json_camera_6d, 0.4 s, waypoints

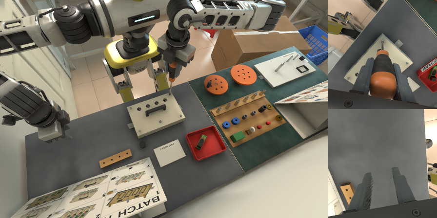R -333 82 552, -5 48 88, -40 -81 42, 32. L 32 -138 583, -5 48 87, 79 55 -26, 29. Base. Camera 1451, 5 -48 -88
{"right": {"position": [-0.333, 0.082, 0.552], "rotation": [-0.913, 0.335, -0.232, -0.404, -0.813, 0.419], "gripper": 0.032}, "left": {"position": [0.032, -0.138, 0.583], "rotation": [0.605, -0.683, 0.410, 0.795, 0.549, -0.259], "gripper": 0.029}, "base": [0.000, 0.000, 0.000]}

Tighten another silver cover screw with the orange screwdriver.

{"right": {"position": [-0.333, 0.082, 0.552], "rotation": [-0.913, 0.335, -0.232, -0.404, -0.813, 0.419], "gripper": 0.032}, "left": {"position": [0.033, -0.139, 0.581], "rotation": [0.425, -0.783, 0.454, 0.904, 0.392, -0.169], "gripper": 0.001}, "base": [0.000, 0.000, 0.000]}
